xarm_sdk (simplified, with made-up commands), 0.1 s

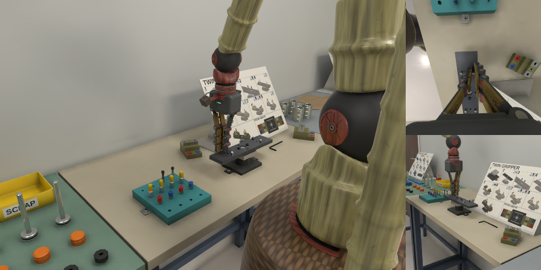R 453 -259 95, 1 0 -100, 98 -18 1, 6. Camera -35 507 504, 55 -74 -38, -80 -60 1
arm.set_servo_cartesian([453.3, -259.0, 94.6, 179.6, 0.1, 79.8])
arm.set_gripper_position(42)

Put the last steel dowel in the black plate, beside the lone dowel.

arm.set_servo_cartesian([453.0, -258.6, 91.0, 179.7, 0.1, 79.8])
arm.set_gripper_position(0)
